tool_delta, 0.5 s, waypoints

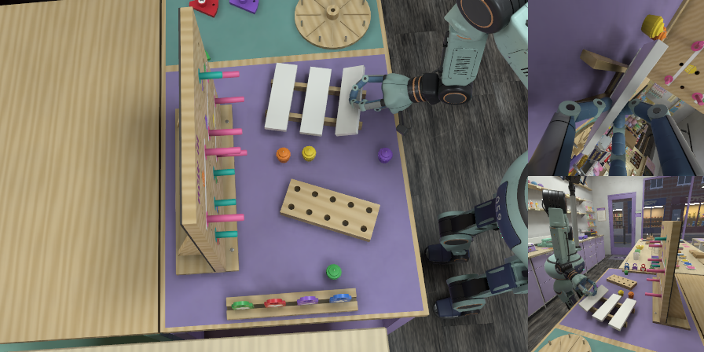R 148 1300 681, -85 51 14, -51 -86 10, 7, tips 0 -14 144, 5 8 141, -5 8 141. Base. Camera 1368, -6 94 35, 100 6 0

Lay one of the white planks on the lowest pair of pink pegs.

R545594541477510497499t500520488i482485485m517485486 B500500500
